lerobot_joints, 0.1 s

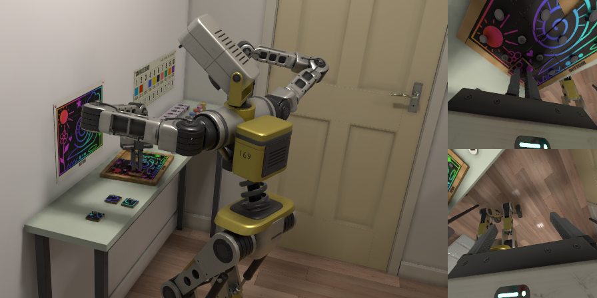R joints -4 107 34 131 -57 100 -131, 269 -300 257, 0 0 -100, 0 -100 0, 110. L joints 93 30 -104 101 -84 83 -137, 403 108 48, -12 6 -99, -45 -89 0, 11. Torso joints 355. Base. Camera -942 1292 904, 57 -72 -39, -76 -65 9
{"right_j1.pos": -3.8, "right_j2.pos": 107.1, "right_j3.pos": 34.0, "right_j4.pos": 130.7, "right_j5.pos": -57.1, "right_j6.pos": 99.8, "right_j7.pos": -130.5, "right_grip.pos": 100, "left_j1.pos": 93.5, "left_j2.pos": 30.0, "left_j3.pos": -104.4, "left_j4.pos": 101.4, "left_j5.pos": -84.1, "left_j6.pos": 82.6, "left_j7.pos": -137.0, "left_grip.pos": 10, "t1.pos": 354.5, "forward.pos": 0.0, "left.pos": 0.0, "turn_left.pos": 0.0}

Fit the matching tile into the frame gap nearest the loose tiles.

{"right_j1.pos": -3.8, "right_j2.pos": 107.1, "right_j3.pos": 34.0, "right_j4.pos": 130.7, "right_j5.pos": -57.1, "right_j6.pos": 99.8, "right_j7.pos": -130.5, "right_grip.pos": 100, "left_j1.pos": 93.4, "left_j2.pos": 30.1, "left_j3.pos": -104.5, "left_j4.pos": 101.5, "left_j5.pos": -84.2, "left_j6.pos": 82.6, "left_j7.pos": -137.1, "left_grip.pos": 0, "t1.pos": 354.5, "forward.pos": 0.0, "left.pos": 0.0, "turn_left.pos": 0.0}
